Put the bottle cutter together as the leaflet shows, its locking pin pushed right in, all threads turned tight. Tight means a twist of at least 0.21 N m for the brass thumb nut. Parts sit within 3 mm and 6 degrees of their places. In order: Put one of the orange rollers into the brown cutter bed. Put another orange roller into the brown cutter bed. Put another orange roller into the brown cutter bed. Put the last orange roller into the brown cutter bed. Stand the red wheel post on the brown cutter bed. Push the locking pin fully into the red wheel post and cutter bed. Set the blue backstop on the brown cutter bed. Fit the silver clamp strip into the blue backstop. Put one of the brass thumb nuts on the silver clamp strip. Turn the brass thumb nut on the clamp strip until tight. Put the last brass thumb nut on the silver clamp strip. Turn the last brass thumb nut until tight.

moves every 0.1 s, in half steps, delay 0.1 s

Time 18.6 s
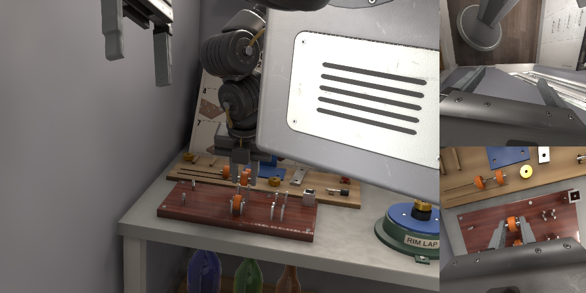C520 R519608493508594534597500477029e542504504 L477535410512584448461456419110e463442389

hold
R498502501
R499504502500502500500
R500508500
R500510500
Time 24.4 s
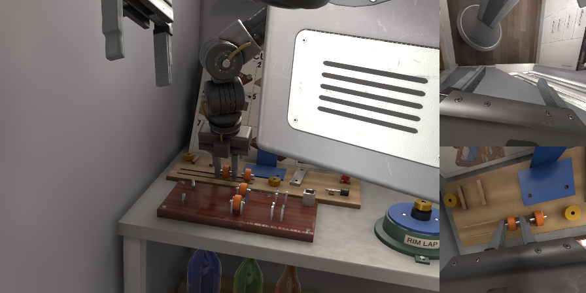C520 R510618523508594533597500477029e547509506 L477535410512584448461456419110e463442389

R505466490
R516448468
R529442435
R546448406e512464511
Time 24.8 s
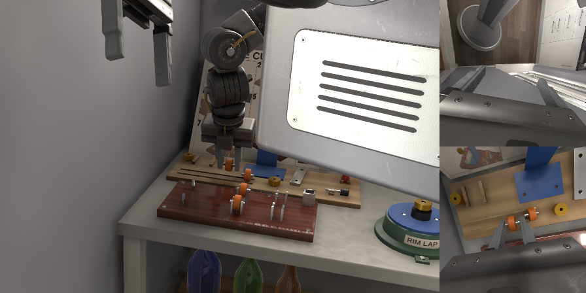C520 R513610516508594533597500477029e551503509 L477535410512584448461456419110e463442389

R551456394
R555468388
R555478387e464494483
R554490389e439494470
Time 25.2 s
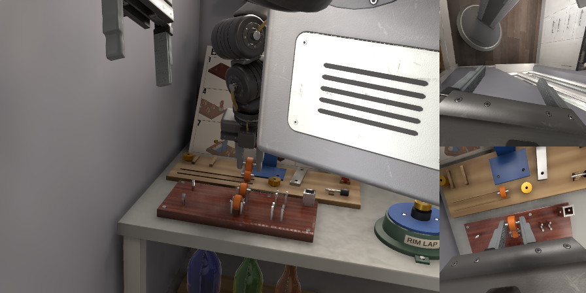C520 R524602494507594533597501477029e549500508 L477535410512584448461456419110e463443389

R552500391e419496459
R545512404e419512450
R535524427e440530459
R523528456e466536470
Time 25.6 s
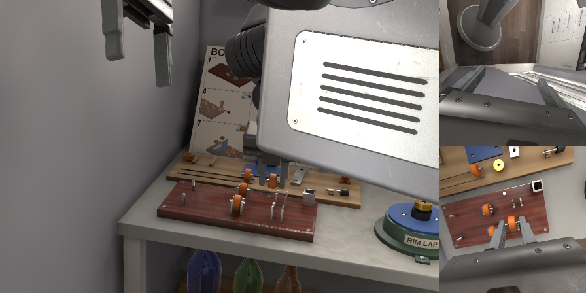C520 R533604476508594533597500477029e534502500 L477535409512584448461456419110e463442389

R512528482
R503520497
R500510500
hold
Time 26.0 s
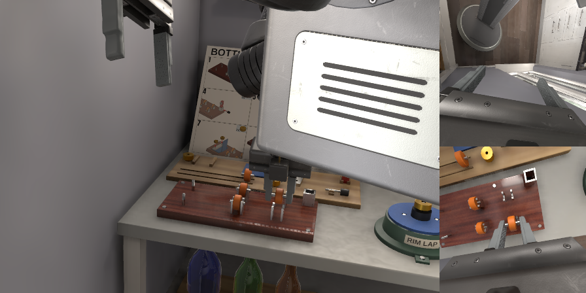C520 R534608473508594533597500477029e533506498 L477535410512584448461456419110e463442389

hold
hold
R500502500
R500504500500502500500
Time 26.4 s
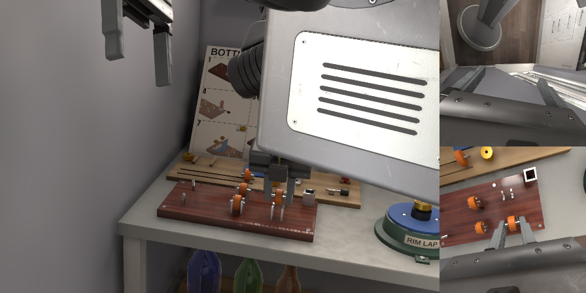C520 R534608473508594533597500477029e533506498 L477535410512584448461456419110e463442389

R500508500
R500510500
R500512500
R500512500
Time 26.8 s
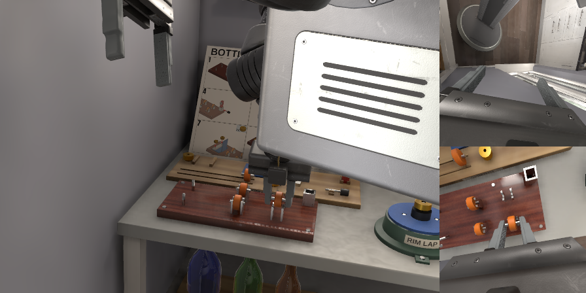C520 R534610473508594533597500476029e533507498 L477535410512584448461456419110e463443389

R500512500
R500512500
R500512500
R499512498
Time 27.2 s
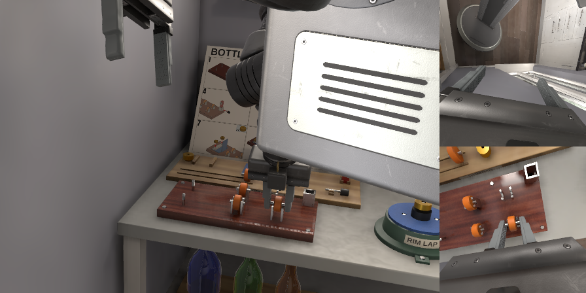C520 R534613473508594533597500476029e534509498 L477535410512584448461456419110e463443389

R500510500
R500510500
hold
hold
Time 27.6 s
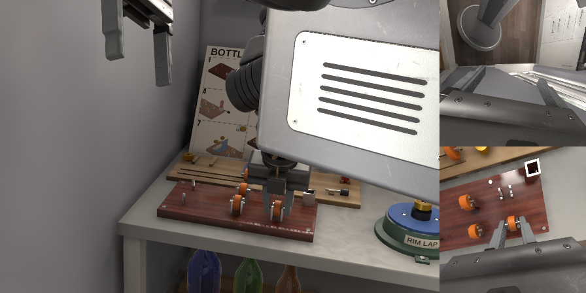C520 R534615473508594533597500476029e534511498 L477535410512584448461456419110e463442389

hold
hold
R500500500500500500510
hold
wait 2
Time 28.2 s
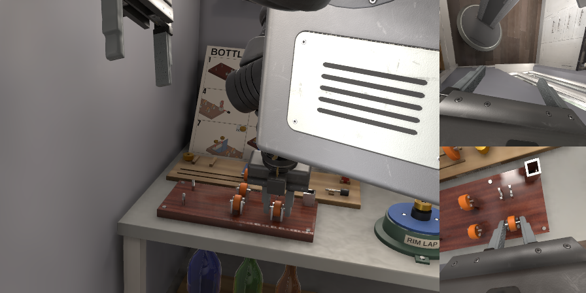C520 R534615473508594533597500476039e534511498 L477535410512584448461456419110e463443389

R499492496
R497472490
R493454496
R485446527
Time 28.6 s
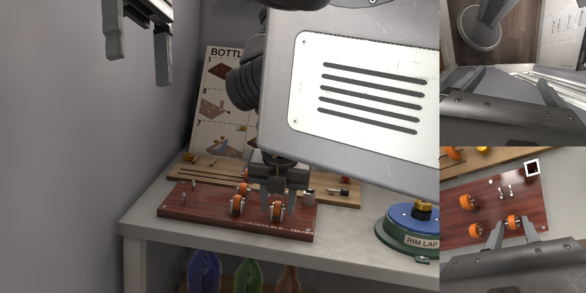C520 R534611472508594532597500476039e533508498 L477535410512584448461456419110e463443389

R479452564
R473464595e564438550
R471478608e567448543
R468488615e574472541
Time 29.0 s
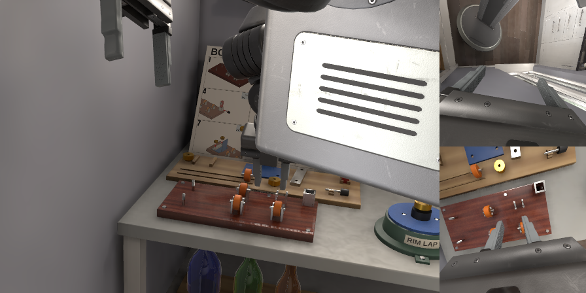C520 R529603486508594533597500476039e543496506 L477535410512584448461456419110e463443389

R469498611e574498535
R474510605498500501500e565516525
R478520591e548526515
R484526569e529532506
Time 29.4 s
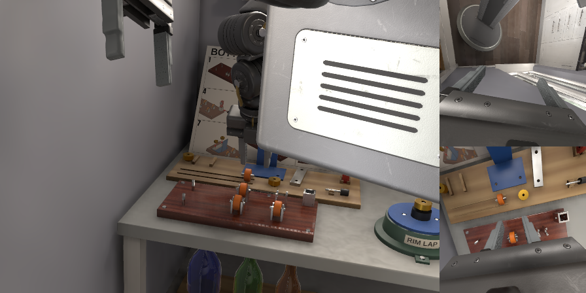C520 R523603508509595531597499476039e556498511 L477535410512585448461456419110e463443389

R490528545e511522501
R496524524e504518499
R500518508e499512498
hold
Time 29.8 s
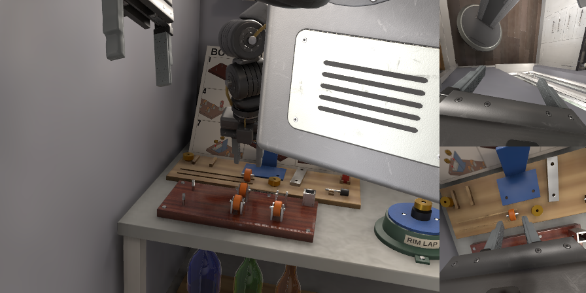C520 R522608517508595531597499476039e558502511 L477535410512584448461456419110e463443389

R499502498
hold
hold
R502520506500502500500
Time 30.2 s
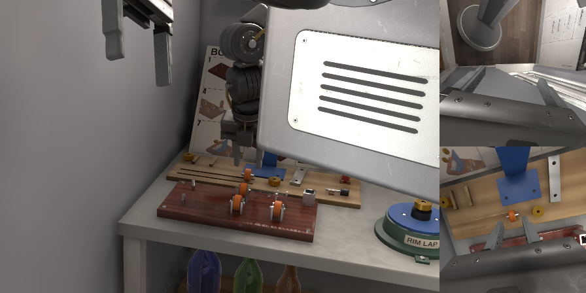C520 R522609517508595532597500476039e558502511 L477535410512584448461456419110e463442389

R504538513
R504546515
R504538513
R502524508
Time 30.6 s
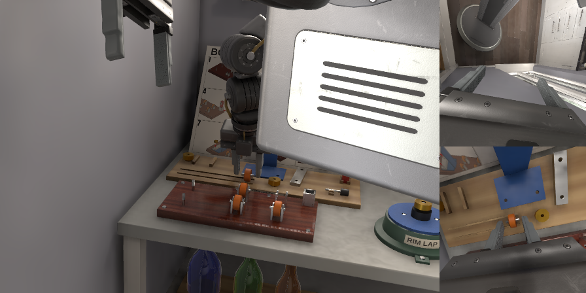C520 R522617519509595531597499475039e557507510 L477535410512584448461456419110e463442389

hold
hold
hold
R500498500500500500478
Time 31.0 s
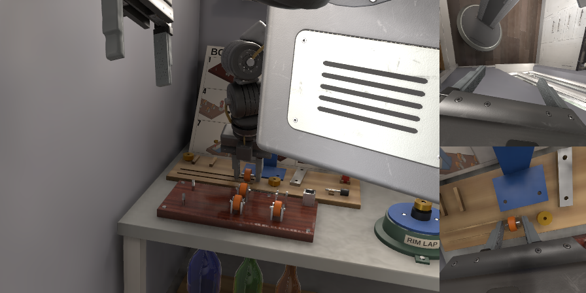C520 R522618520508595531597500475039e557508510 L477535410512584448461456419110e463442389

R500500500
hold
hold
hold
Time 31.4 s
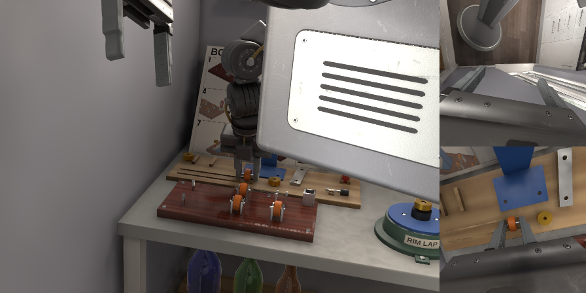C520 R522618520508595532597500475029e557508510 L477535410512584448461456419110e463442389

hold
R504488493
R508468485
R520454461
R537452425e510474507
R549458394500498500500e501480504
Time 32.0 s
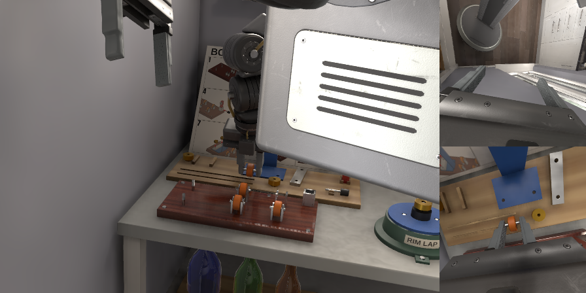C520 R525612514508595531597500475029e560504512 L477535410512584448461456419110e463442389

R555464387e487490498
R551476396
R540490416
R525506443
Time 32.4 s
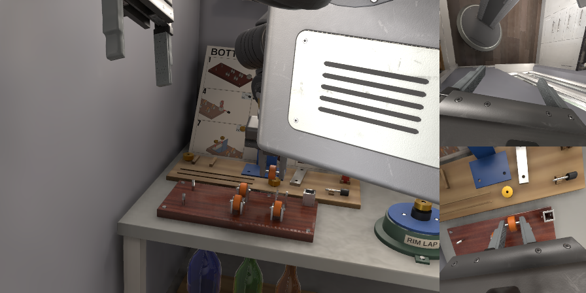C520 R535605493507595532597501476029e556503511 L477535410512584448461456419110e463442389

R513520473
R504520493
hold
R500502500
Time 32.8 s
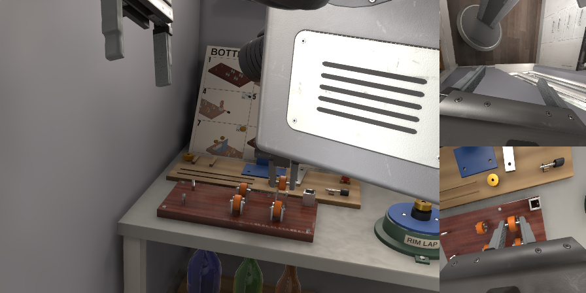C520 R538608488508595531597500476029e554507509 L477535410512584448461456419110e463442389

hold
hold
R500500500
R501502502
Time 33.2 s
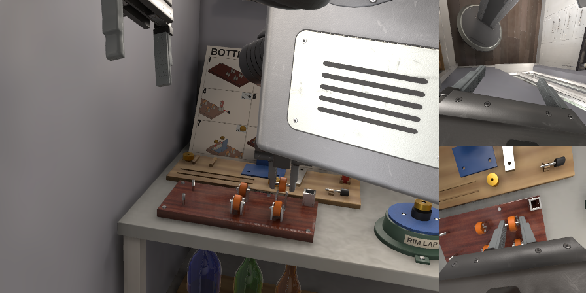C520 R538608488508595531597500476029e554507509 L477535410512584448461456419110e463442389

R501506502
R500510500
R500512500
R500512500
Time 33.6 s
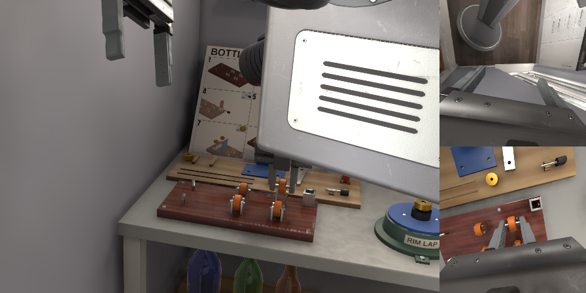C520 R538610488508595531597500476029e555508509 L477535410512584448461456419110e463442389

R500512500502498499500
R499512498
R499512498
R500510500
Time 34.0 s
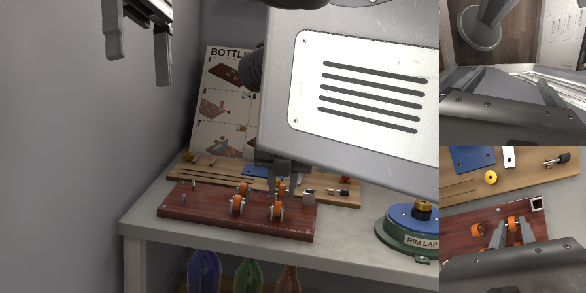C520 R538613488508594532597500477029e554510509 L477535410512584448461456419110e463442389

R500510500
R500512500
hold
hold
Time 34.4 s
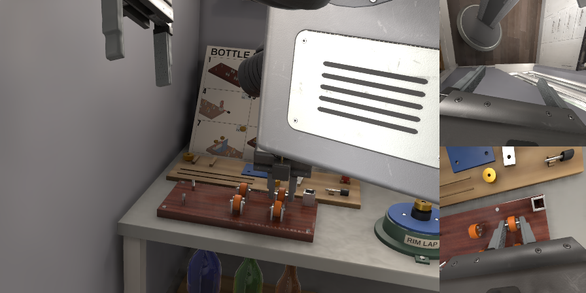C520 R538615488508594532597500477029e554512508 L477535410512584448461456419110e463442389

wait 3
R501500502
hold
hold
R501502502500500500510
hold
hold
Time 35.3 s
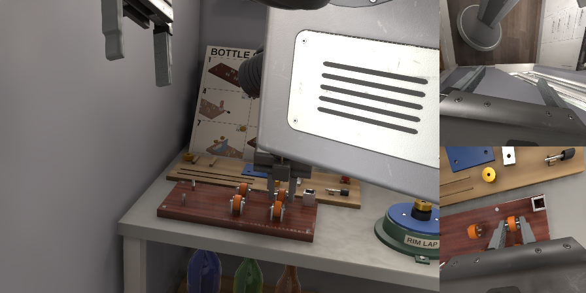C520 R538615488508594532597500477029e555512508 L477535410512584448461456419110e463442389

hold
R499490498
R499468490
R509448495
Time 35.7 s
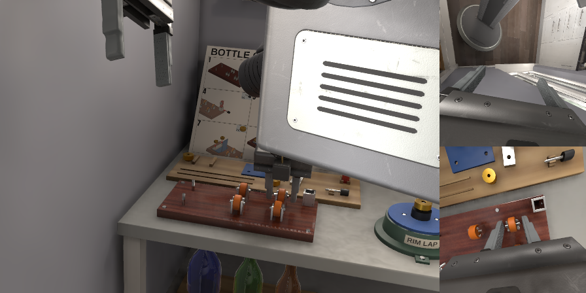C520 R538613488508594532597500477039e554510509 L477535410512584448461456419110e463442389

R539442520500502500500e543450527
R571444551e596446539
R591452570498502501500e638446538
R597460578498502501500
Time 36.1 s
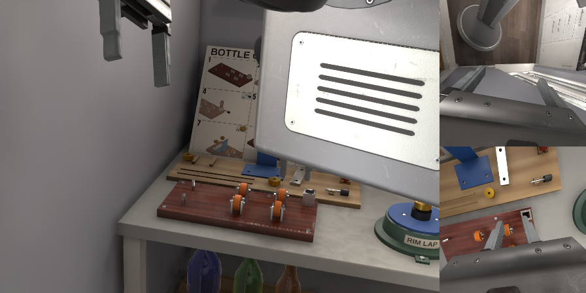C520 R549601496508595532597500476039e571500515 L477535409512584448461456419110e463442389

R598464580
R595466579500502500500
R593472577500502500500
R585480571
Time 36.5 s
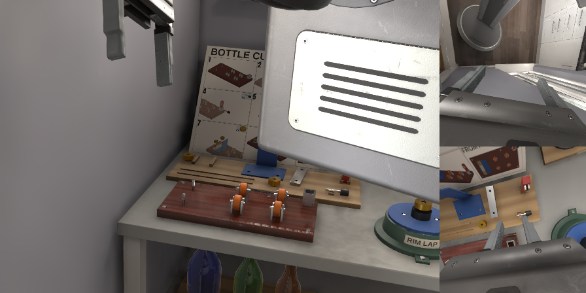C520 R569595512508595531597500474039e607493515 L477535410512584448461456419110e463443389

R570494561
R549506546500500500500
R524516526
R508516512
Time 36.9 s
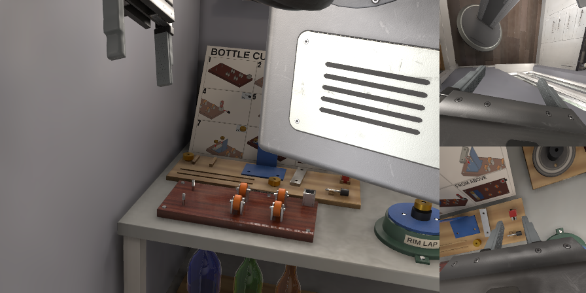C520 R580595522508595530597500474039e623493510 L477535410512584448461456419110e463443389

hold
hold
R499500498
hold
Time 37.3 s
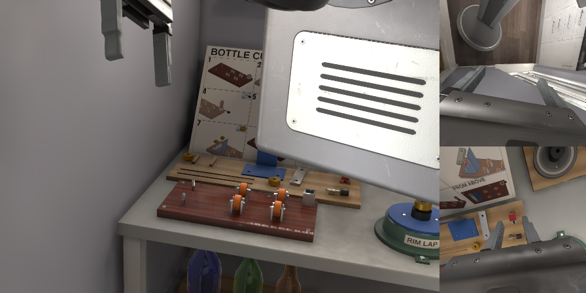C520 R579596522508595530597500474039e623494510 L477535410512584448461456419110e463443389

hold
hold
R501514504500500500495
R503530510500498500500e502516499
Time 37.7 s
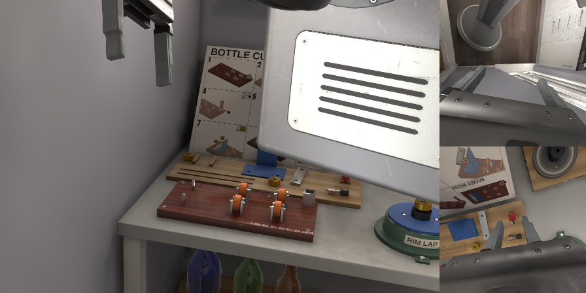C520 R579597522508595530597500474039e622494510 L477535410512584448461456419110e463443389

R505540511e500520500
R505540511e494520500
R503536512
R501528510
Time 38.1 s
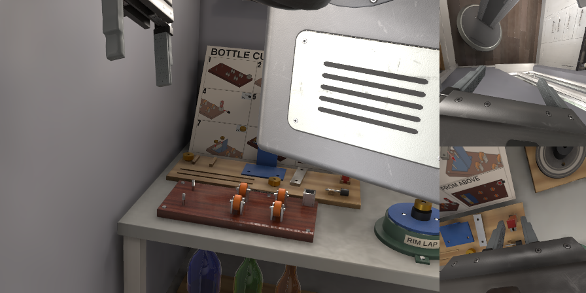C520 R580606525508595530597500475034e621498510 L477535410512584448461456419110e463443389

R501514504
hold
hold
hold
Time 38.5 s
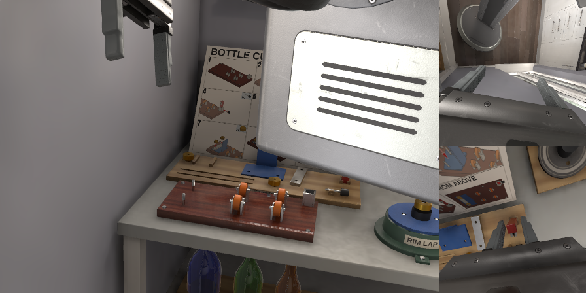C520 R581607526508595530597500475034e621499511 L477535410512584448461456419110e463442389

hold
R498500501500500500473
hold
hold
hold
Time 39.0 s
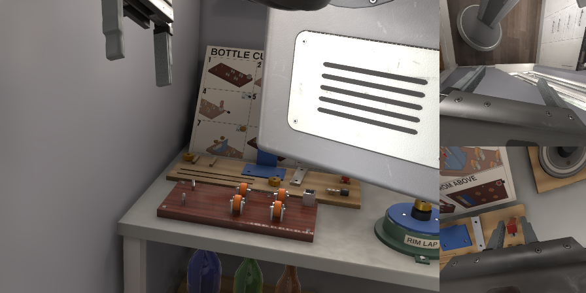C520 R580608526508595530597500475020e620499511 L477535410512584448461456419110e463443389

hold
hold
R499488496
R496468493
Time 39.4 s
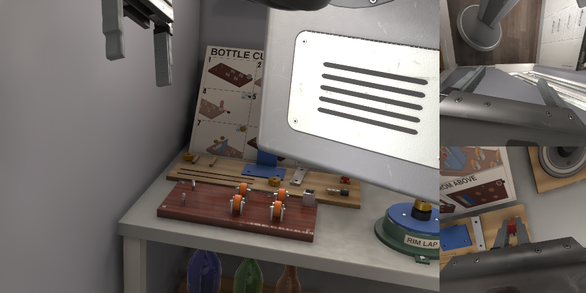C520 R580607526508595530597500475015e620499511 L477535410512584448461456419110e463443389

R480452474
R453452445
R431458418500498500500
R420468409
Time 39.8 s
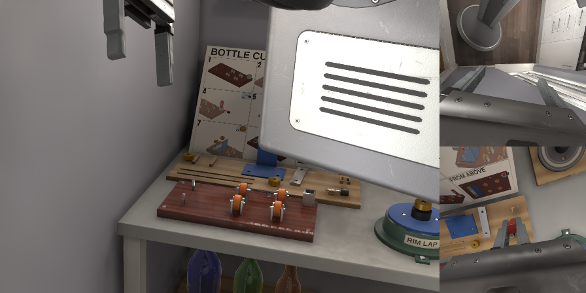C520 R573598516507595531597501475015e615497513 L478535410512584448461456419110e463443389

R417474405e354502529
R419482407e323488522
R431490418e323480507
R448504436e357490495
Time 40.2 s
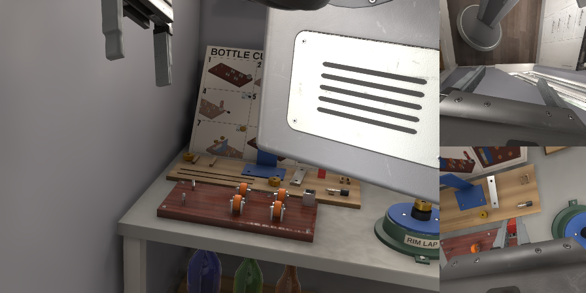C520 R557594498507595531597501476015e583496517 L477535410512584448461456419110e463442389

R469514459e414506491
R488520480e463514494
R499518496500498500500
hold
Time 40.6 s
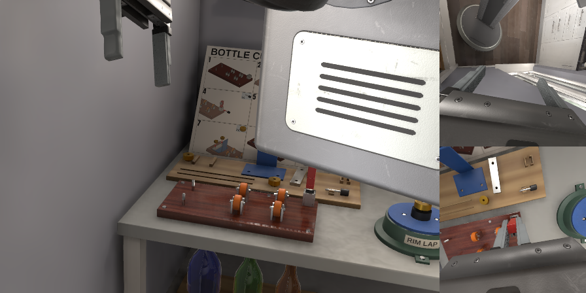C520 R553597492508595531597500476015e571497515 L477535410512584448461456419110e463443389

hold
hold
hold
hold
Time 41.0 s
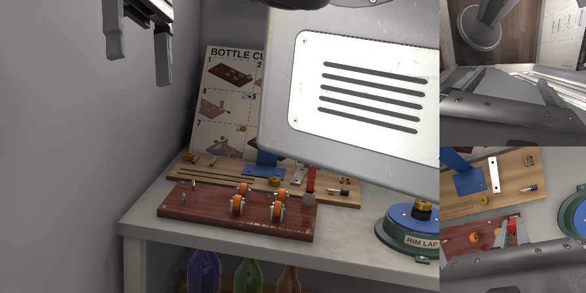C520 R553598493507595531597500477015e571498515 L477535410512584448461456419110e463442389

R502500499
R502502499
R500504500
R498508499
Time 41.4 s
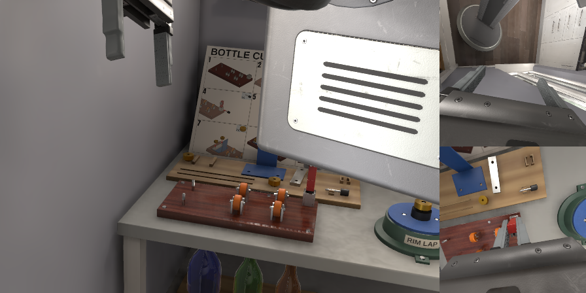C520 R553598493507595531597500477015e571498515 L477535410512584448461456419110e463443389

R498510499
R500510500
R502510499
R500512500
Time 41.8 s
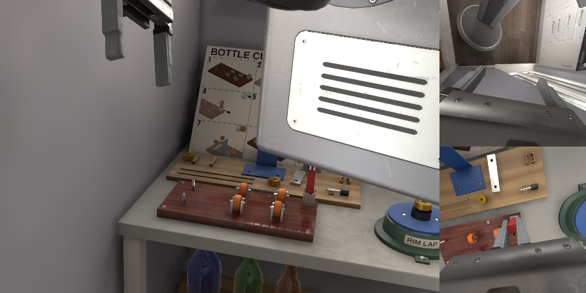C520 R553600492507595531597500477015e571500515 L477535410512584448461456419110e463442389

R500512500
R500512500
R500512500
R499512498
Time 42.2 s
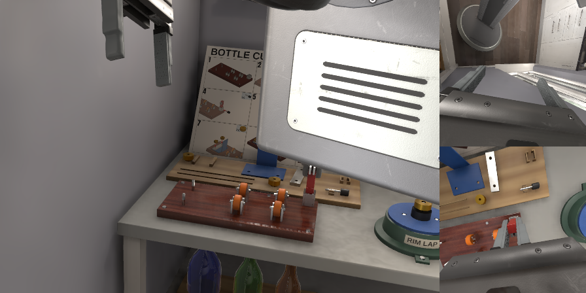C520 R553603493507595531597500477015e571502515 L477535410512584448461456419110e463443389

R499512498
R500512500
R500512500
R500508500
